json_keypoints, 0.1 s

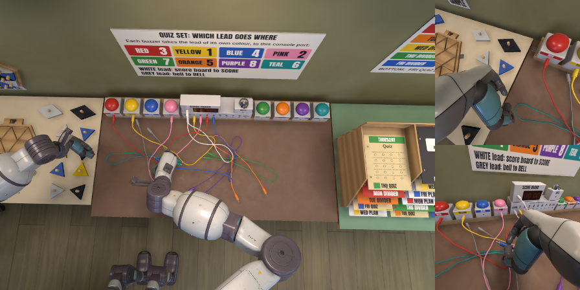R 641 -162 101, 21 37 -90, 86 -50 0, 0, tips 25 43 133, 27 67 136, 9 56 79. L 675 151 86, -18 -54 -82, -55 -64 54, 10, tips 24 -36 133, 26 -80 135, 9 -54 93. Base. Camera 469 -406 1236, 22 0 -98, 3 -100 1
{"right": {"points": [615.2, -206.7, 209.2, 632.3, -157.2, 100.8, 649.6, -167.3, 100.8], "thumb": [25.2, 42.8, 133.3], "index": [27.3, 67.5, 136.3], "middle": [8.6, 56.0, 78.5]}, "left": {"points": [696.1, 215.6, 184.8, 666.3, 141.5, 93.9, 682.9, 161.0, 77.7], "thumb": [24.3, -36.5, 133.2], "index": [26.1, -80.2, 135.5], "middle": [8.8, -54.1, 92.6]}, "base": [0.0, 0.0, 0.000]}

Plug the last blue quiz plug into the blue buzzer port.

{"right": {"points": [645.0, -174.1, 209.5, 663.8, -126.2, 100.7, 680.7, -136.9, 100.8], "thumb": [28.2, 56.8, 127.3], "index": [30.3, 53.5, 127.3], "middle": [8.6, 56.0, 78.7]}, "left": {"points": [696.4, 215.9, 184.8, 666.6, 141.7, 94.0, 683.1, 161.1, 77.8], "thumb": [24.1, -36.1, 133.2], "index": [25.8, -80.9, 135.2], "middle": [8.8, -54.1, 92.7]}}
